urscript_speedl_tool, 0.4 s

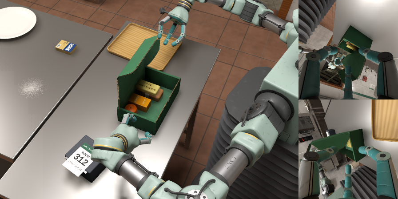R 102 968 1140, -44 56 -70, 77 64 3, 60, tips 0 -38 147, 33 19 147, -33 19 147. L -17 962 664, 32 62 72, -66 69 -30, 60, tips 0 38 147, 33 -19 147, -33 -19 147. Base. Camera 2019, 2 77 64, 100 -3 0

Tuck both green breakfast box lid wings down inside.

speedl(in_tool([-0.035, -0.082, -0.004, -0.09, 0.23, 0.49]), a=5) # right
rq_move(147) # right
set_thumb([0.000, 0.000, 0.000]) # right
set_index([0.000, 0.000, 0.000]) # right
set_middle([0.000, 0.000, 0.000]) # right
speedl(in_tool([-0.092, -0.019, -0.039, -0.29, 0.20, 1.08]), a=5) # left
rq_move(147) # left
set_thumb([0.000, 0.000, 0.000]) # left
set_index([0.000, 0.000, 0.000]) # left
set_middle([0.000, 0.000, 0.000]) # left
set_base([0.000, 0.000, 0.000])
